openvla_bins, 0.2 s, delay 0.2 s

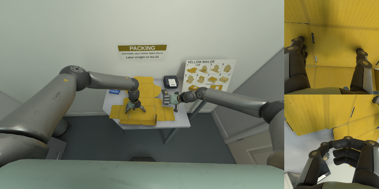R 199 61 850, -46 21 86, -88 -22 -42, 0, tips 0 0 145, 23 11 108, 0 11 109, -23 11 108. L -55 131 839, 0 60 80, 100 5 -4, 126, tips 0 76 145, 23 -74 147, 0 -74 146, -23 -74 146. Base. Head 1 53. Camera 1564, 0 -61 -80

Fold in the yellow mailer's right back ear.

115 127 139 126 142 132 0 128 128 128 128 128 128 128 128 128 128 128 128 128 128 128 128 128 128 238 128 128 128 128 128 128 128 128 128 128 128 128 128 128 128 128 128
